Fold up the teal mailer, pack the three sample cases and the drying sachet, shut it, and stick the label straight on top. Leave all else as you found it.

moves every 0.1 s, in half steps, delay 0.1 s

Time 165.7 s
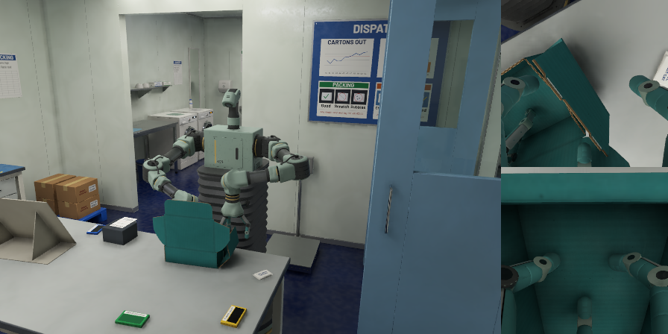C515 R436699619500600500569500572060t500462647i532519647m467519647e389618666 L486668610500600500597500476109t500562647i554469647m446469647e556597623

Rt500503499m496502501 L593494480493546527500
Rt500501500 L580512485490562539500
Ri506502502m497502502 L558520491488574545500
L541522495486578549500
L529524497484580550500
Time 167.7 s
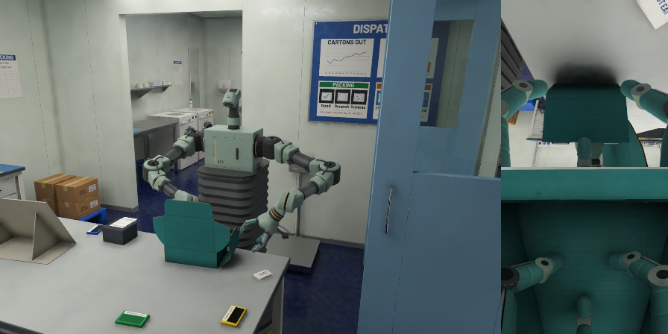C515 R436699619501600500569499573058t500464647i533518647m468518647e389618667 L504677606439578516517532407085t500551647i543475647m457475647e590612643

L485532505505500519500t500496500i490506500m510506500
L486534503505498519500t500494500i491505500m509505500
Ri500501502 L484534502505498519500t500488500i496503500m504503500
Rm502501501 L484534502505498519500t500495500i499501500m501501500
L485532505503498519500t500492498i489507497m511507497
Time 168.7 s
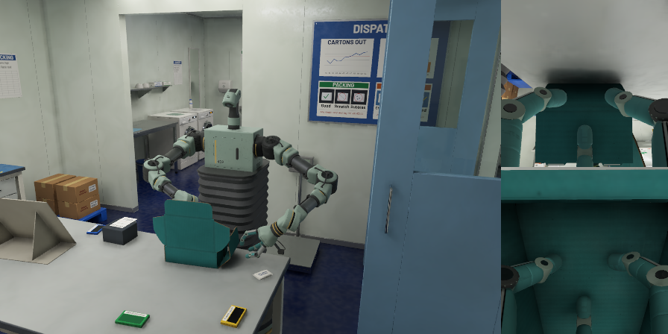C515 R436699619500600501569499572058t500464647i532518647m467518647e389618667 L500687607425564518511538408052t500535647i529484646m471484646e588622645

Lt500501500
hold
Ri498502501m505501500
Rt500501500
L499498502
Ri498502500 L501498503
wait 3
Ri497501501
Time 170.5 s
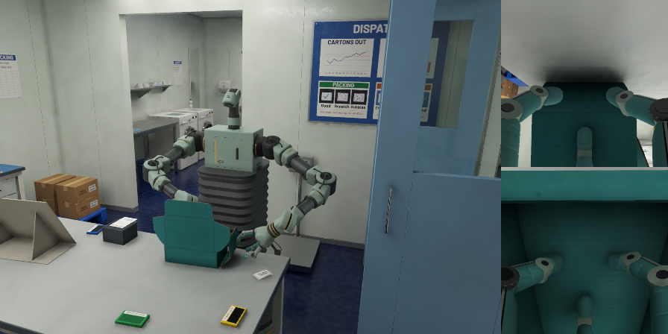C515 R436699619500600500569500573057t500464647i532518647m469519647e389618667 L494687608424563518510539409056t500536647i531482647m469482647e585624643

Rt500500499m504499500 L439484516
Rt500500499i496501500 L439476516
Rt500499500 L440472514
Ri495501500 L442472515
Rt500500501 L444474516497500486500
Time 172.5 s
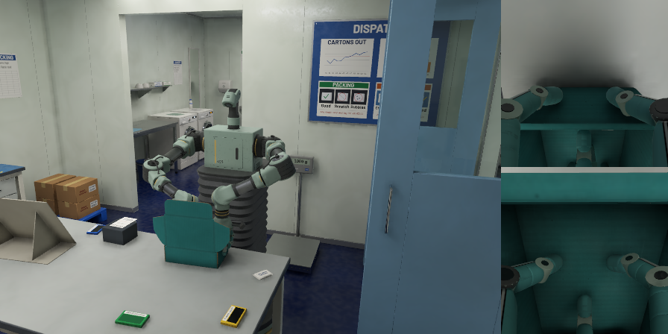C515 R436699619500600500569500573055t500464647i530518647m470518647e389618666 L473689613500600499529499404057t500536647i531482647m468481647e535599620

Ri498500500m502499500 L502508501
L502518501m502503500
L502528501501502498500m503503500
L502536501m502503500
L504538500
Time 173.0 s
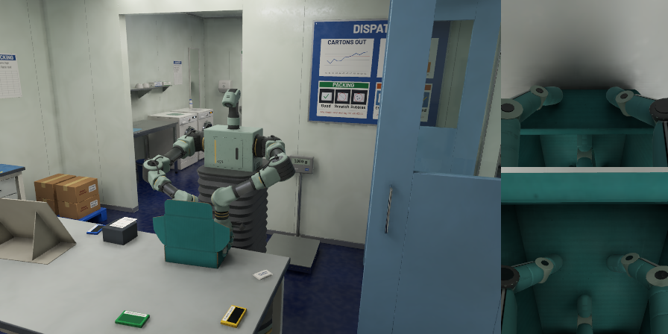C515 R436699619500600500569500573055t500464647i530518646m470518647e389618667 L473692612501600499528499404056t500536647i531482647m469482647e534601620

Ri498500500m501500500 L504540500m502502500
Rt500500499 L504534500
Ri499500501 Le491514501
Ri499500501
Rm500499501
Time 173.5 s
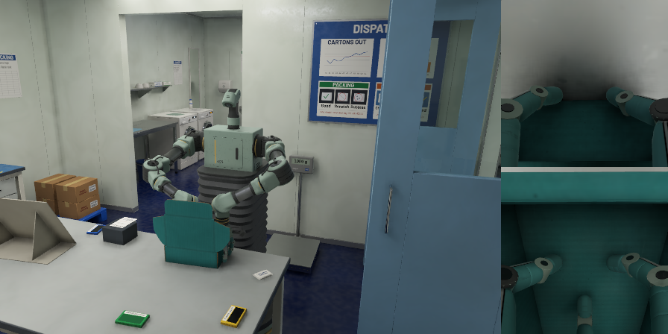C515 R436699619500600500569500573055t500464646i531518646m470518646e389618667 L473698612501600500528500404056t500536647i531482647m469483647e534604620

Rt500500501
Rm500500501 Lm502500500
hold
Lt500495500i495503500m501499500
Ri500500501m499500501 L500498500
Lt500495500
Lt500495500i495503500m501500500
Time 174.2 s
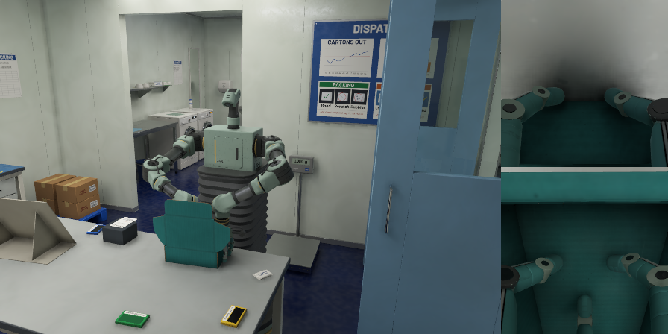C515 R436699619500600500569500573055t500465646i531518646m470518646e389618667 L473698612501600500528500404050t500532647i527484647m468482647e534604620

Rt500499500 Lt500495500i495503500m501500500
Lt500495500i495503500
Rm498500502 Lt500495500i495503500m501500500
Rt500499501 Lt500495500i495503500
Ri501500502 Lt500495500i495503500
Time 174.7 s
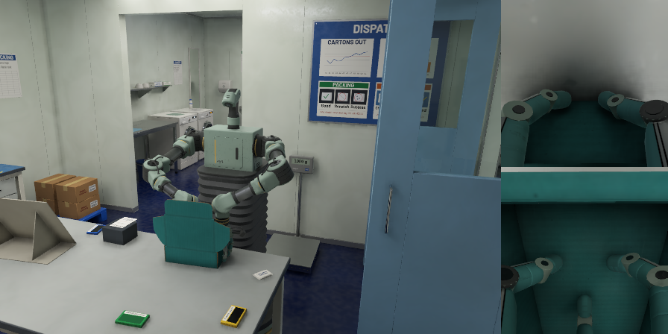C515 R436699619500600500569500573055t500464646i531518646m470518646e389618667 L473697612501600500528500404041t500524647i521488647m468482647e534604620

Lt500495500i495503500m501500500
Rm497500501 Lt500495500i495503500
Lt500495500i495503500
Ri501501501m497501501 Lt500495500i495503500
Lt500495500i499500500
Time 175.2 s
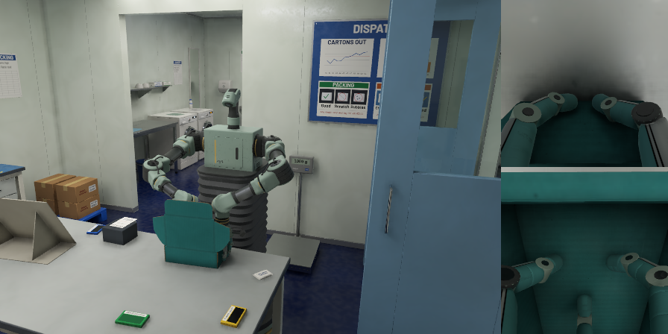C515 R436699619500600500569500573055t500464647i531518647m470518647e389618667 L473697612501600500528500404031t500517647i514492647m468482647e534604620

Rm496501501 Lt500494500
Rt500498500 Lt500494499i500499499m501500500
Ri502501501 Lt500493499
Lt500492499
Rm495501501
Lt500491499
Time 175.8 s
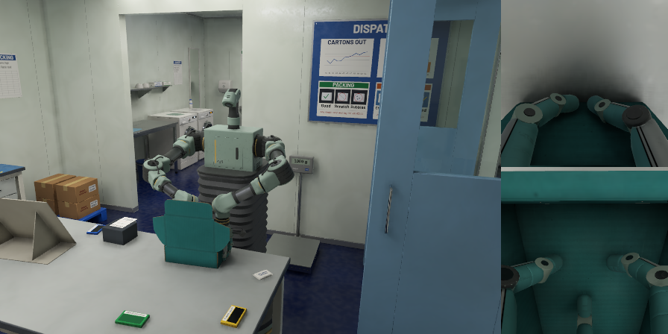C515 R436699619500600500569500573055t500464646i531518646m470518646e389618667 L474697612501600500528499404028t500511649i514492647m467480647e534604620

Lt500487492i487507493m514509495
Lt500477485i475514483m528517488
Lt500471477i468518473m537522479
Rm494501502 Lt500473480i474514478m535521481
Ri502501501
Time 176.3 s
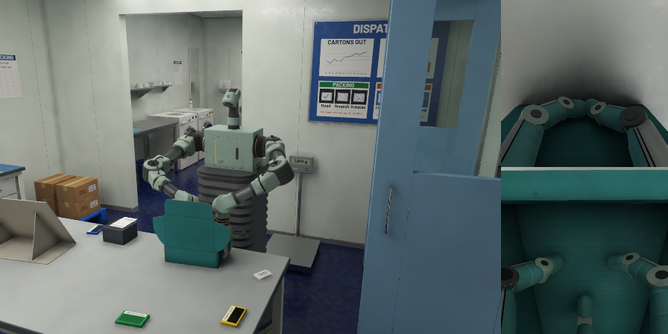C515 R436699619500600500569500573055t500464646i531518646m470518646e389618667 L474698612501600500529499404008t500506645i505498641m478487644e534604620

L493492506t500476483i477513481m525515485
Lt500474483i475514480m518511489
Rm493502502 L494492504t500474482
Ri503501502 L494490504
hold
Li475514478m519511487
Ri503502502m492502503 L495490502
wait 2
Rm491502502 L495488502
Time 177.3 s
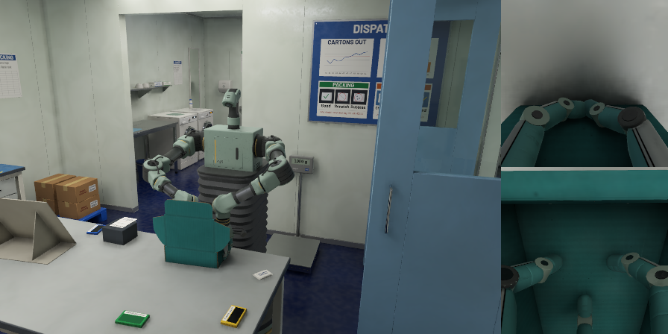C515 R436699619500600500569500573055t500464647i531518647m470518647e389618667 L474698612501600500528499404003t500505646i505498642m485492642e534604620

hold
hold
Rm490502502 L497488503
L497486503
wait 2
Rm489502502
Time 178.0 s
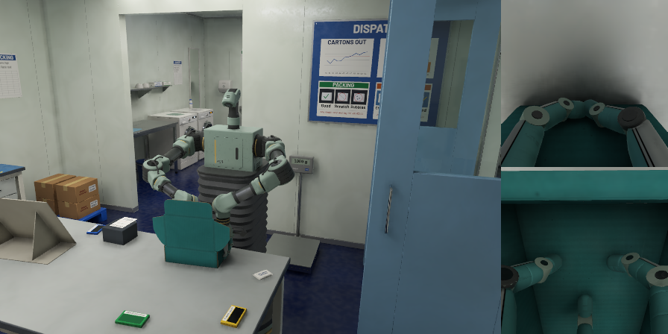C515 R436699619501600500569499573056t500464647i531518647m470518646e389618667 L474697612501600500528499404003t500505646i504498642m485492642e534604620

Ri504501501
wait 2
Rt500500501m488502502 L497488501t500478484i479512482m517510489
L497486501t500494494i493504494m508505497
Lt500513500i511494503m497498503
Rt500499500m488501502 Lt500516500i518490504m493496504
Rt500499500m491501502 L497492501t500518502m492495504
Li512492503
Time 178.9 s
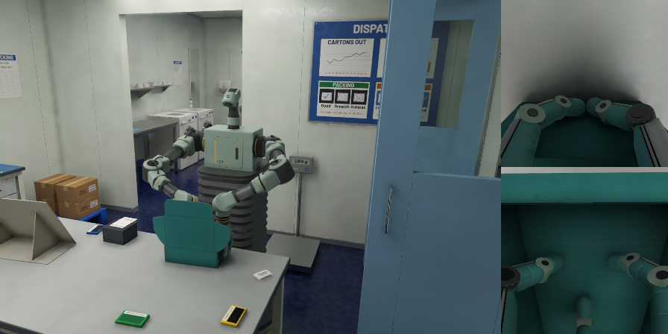C515 R436699619500600500569500573057t500464647i531518646m467518647e389618667 L474696612501600500528499404022t500518645i515492645m481489645e535603620

Rm492501502 Lt500506501i505497501m498498501
hold
Rm493502502
hold
Rm494502502
Ri504500502
Rm495501502 L499494502
L498476504
L496452505501500503500
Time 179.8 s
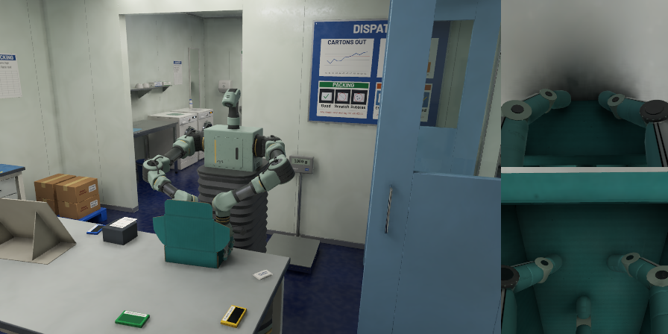C515 R436699619501600500569500573057t500464647i531518647m467518647e389618667 L474695612501600500528500404037t500526647i523487646m477486647e535602620

Rm496502502 L495432507
Rt500500499 L495420507
L492420508
Rt500501500m497502502 L489424506
Ri504500501m497502501 L479446509
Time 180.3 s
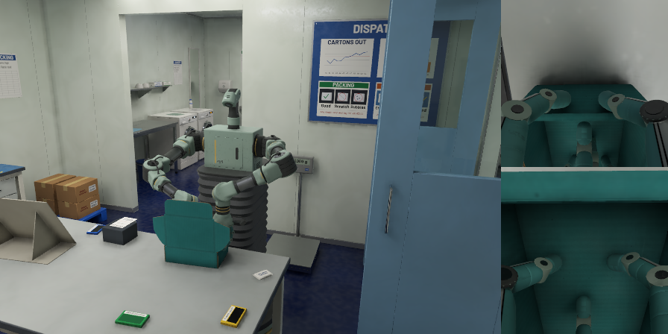C515 R436699619501600500569499573057t500464646i531518647m467518647e389618667 L473682613499600500528500404037t500526647i523487646m477486647e537594620

L473472508
Rm497502501 L475498507
L482514506
Rt500499500m498502501 L492522503
L497524501
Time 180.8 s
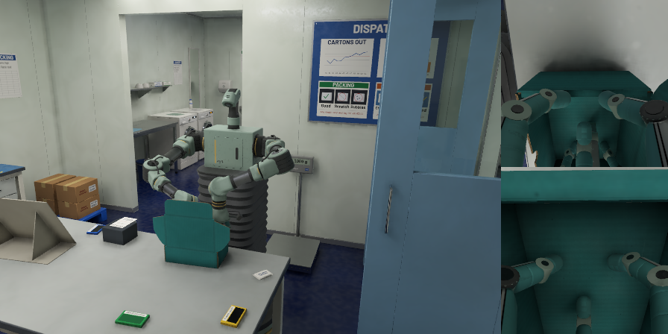C515 R436699619501600500569499572057t500465647i532518646m467518647e389618667 L469680614500600500528500404037t500526647i523487646m477486647e534593620

L499520502
Li499500500
Rm499503501 Li499500501
Ri503501502
hold
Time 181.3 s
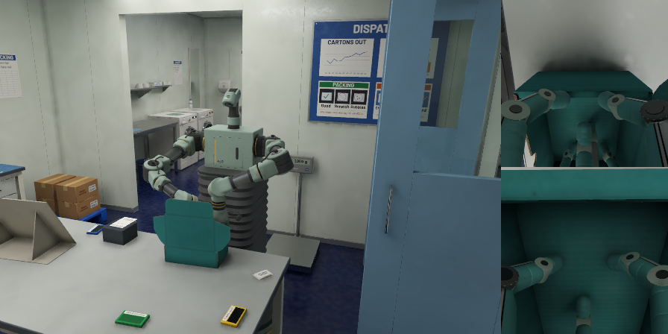C515 R436699619501600500569500572057t500464646i532518646m467517647e389618667 L469680614500600500528500404037t500526646i523487646m477486647e533594620

Rm500503501
R498512506t500495500i508504501m496506501 L502514501
R500490511t500485500i517509501m487511501 L504492502t500501501
R502466516t500478499i523513500m481514500 L510464502i499501502
R505438519t500484499i524513499m479515499 L526438511
R507412520t500495500i509506499m488507499 L546414525e554438509
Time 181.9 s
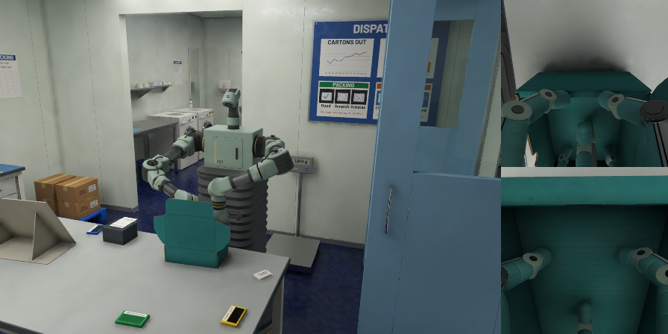C515 R436697620500600501569499573097t500445646i551528647m452529647e388616667 L470678614500600500528500404037t500526647i523487648m477486647e535591620

R506396522i497499499m500499499 L567400536499504502500i500500499
R501390524500498500500t500503501i493496500m505495500 L578394541500510500500
R485388526500496500500i494497500m506495500 L586388533500522500500
R462394530500494500500 L587382525501532498500
R429420542500490500500i498499500 L589378520501538498500
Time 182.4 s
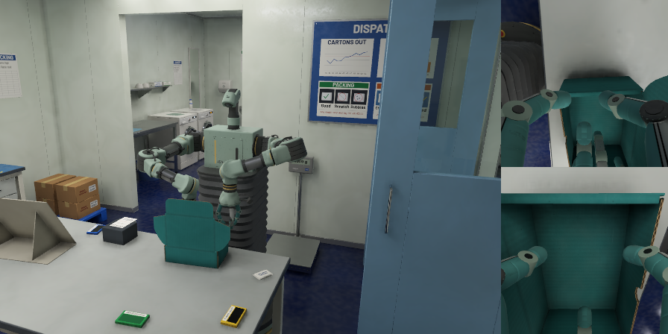C515 R434675625500600500567500574092t500447647i547527646m453527646e382603668 L485656620499600500518500402037t500527647i522487647m477486647e551577624

R396450552500486500500 L590374518501542498500
R375478563500484500500 L590372518500542500500
R363492565500482500500 L589370520500544500500
R360500566502480501500 L587374519500542500500
R361500564502480501500 L584380517501540498500e577446566
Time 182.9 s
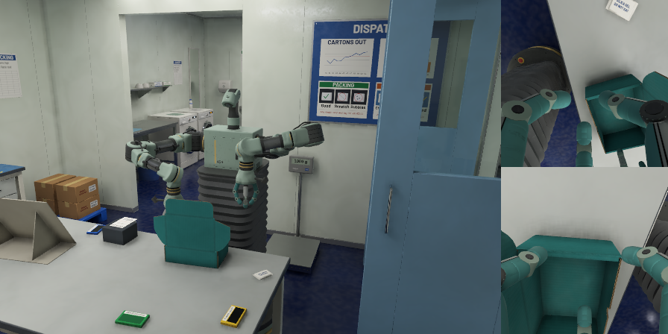C515 R413671634500600499560501580091t500447647i546526646m454527646e363597682 L501635622499600500493499400037t500527647i522487647m477486647e570564636

R361502564502480501500 L574398515501536498500e561456557
R361504564500480500500 L558418511501528498500e544466546
R360504566500480500500 L536448508501518498500
R360504566500480500500 L519472506
R360502566500480500500 L507488503
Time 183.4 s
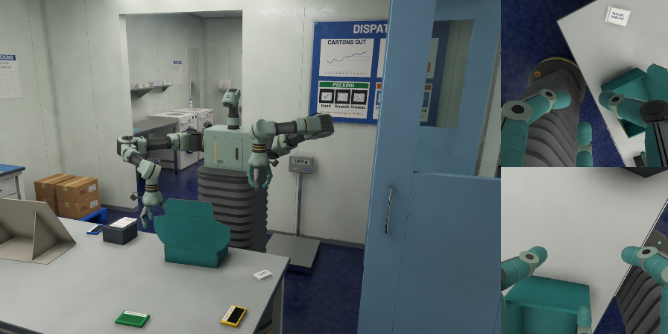C515 R387672645500600500549500587091t500447647i546526646m454527646e348595702 L511620624499600500476500403037t500527647i522487647m477486647e579558645

R361502564500480500500
R361502564500480500500
R361502564500480500500
R361502564500480500500
R361502564500482500500
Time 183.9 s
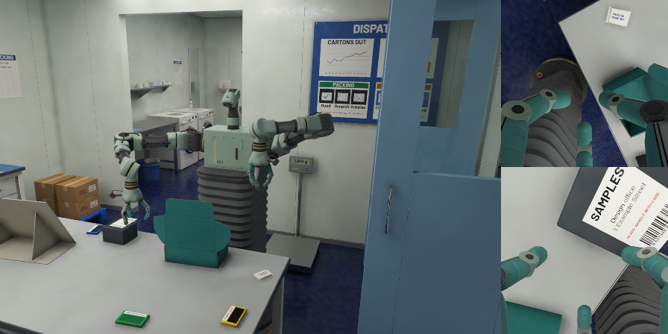C515 R361673657501600500537500593091t500447647i546526646m454527646e340595722 L511620624500600500476500403037t500527647i522487647m477486647e579558645

R361502564500482500500
R361502564501480503500
R363502565499480502500
R363502565499480502500
R363502565499480502500
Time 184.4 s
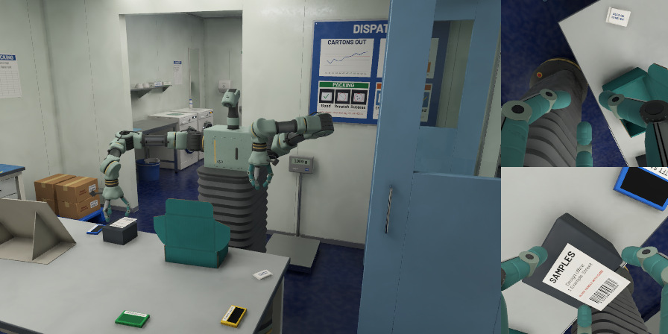C515 R334674668501600500525500597091t500447647i546526646m454527646e337596737 L511620624500600500476500403037t500527647i522487647m477486647e579558645

R366502564500480500500
R381502557502482501500e500500515
R400500548502486501500e500498504
R422498537499488502500
R443498528499492502500
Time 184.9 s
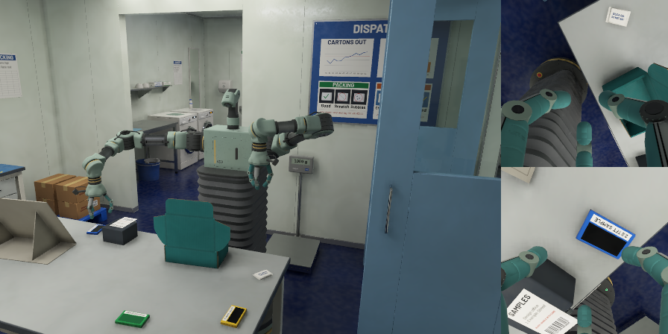C515 R312675678501600500515500599091t500447647i546526646m454527646e336596741 L511620624500600500476500403037t500527647i522487647m477486647e579558645

R464498520
hold
hold
R499496502
hold
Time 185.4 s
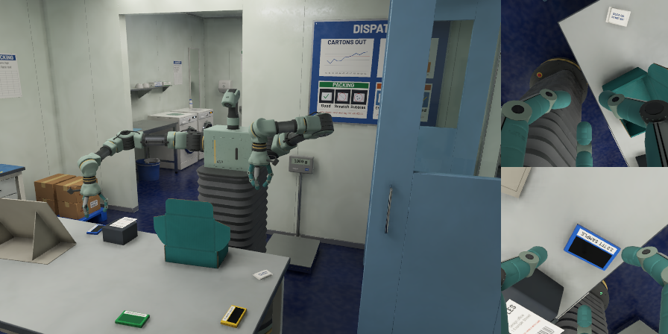C515 R307675680500600500513500599091t500447647i546526646m454527646e336596742 L511620624500600500476500403037t500527647i522487647m477486647e579558645

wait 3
L504498502
R504494500 L506498500
hold
hold
R504496502
hold
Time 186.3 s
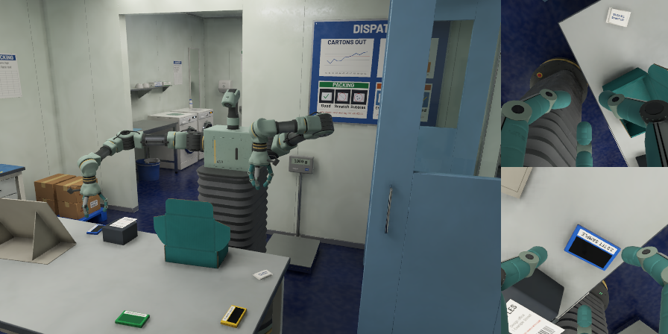C515 R307674680500600500513500599091t500447647i546526646m454527646e336596742 L512620624500600500476500403037t500527647i522487647m477486647e579558645

hold
R503520503
R505546504
R504576506500498500500
R506592507
R504592506
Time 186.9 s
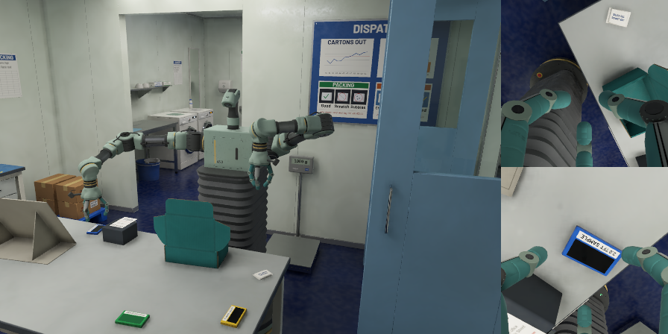C515 R308684680500600500512500599091t500447647i546526646m454527646e336599740 L512620624500600500476500403037t500527647i522487647m477486647e579558645

R505584504
R503574503 L503498503
R503564503
R503544503
hold
